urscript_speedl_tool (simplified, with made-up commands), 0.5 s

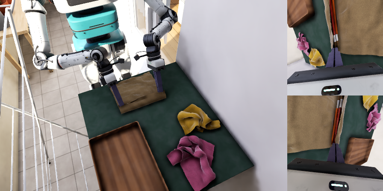R -138 742 477, 30 82 -48, 31 -56 -77, 2. L 64 742 555, 18 83 -53, -32 56 77, 2. Base. Camera 784, -3 82 57, 100 3 0

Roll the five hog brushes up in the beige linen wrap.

right: speedl(in_tool([0.002, -0.008, -0.002, -0.04, -0.01, -0.01]), a=5)
right: rq_move(221)
left: speedl(in_tool([0.000, 0.007, -0.003, 0.03, 0.00, 0.00]), a=5)
left: rq_move(231)
set_base([0.000, 0.000, 0.000])
